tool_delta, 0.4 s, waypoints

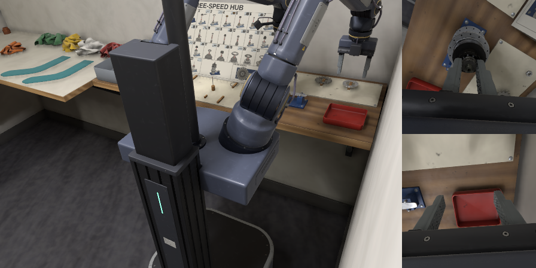R 488 521 1030, 0 100 0, 86 0 -51, 72. L 252 495 1112, 0 100 0, 11 0 99, 21. Base. Camera 1501, -5 58 81, 100 9 0

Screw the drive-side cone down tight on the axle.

R500500500500500499500 L500500500500500605480 B500500500
